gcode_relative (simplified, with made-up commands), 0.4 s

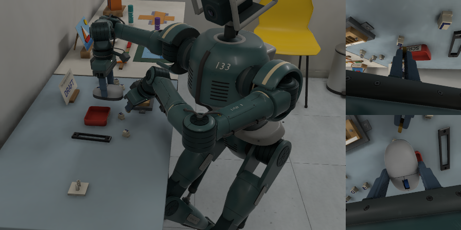R 305 -294 907, -3 4 -100, 81 59 0, 57. L 270 -214 857, 6 -64 -77, 100 9 0, 6. Base. Camera 1014 803 1585, -58 -63 -52, -74 67 3

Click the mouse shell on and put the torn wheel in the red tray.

T1 G91 G1 X-48.5 Y-99.8 Z10.8 A0.3 B-0.1 C3.2 S47.2
T2 G91 G1 X44.8 Y-74.1 Z-1.3 A0.0 B0.0 C0.0 S0.0
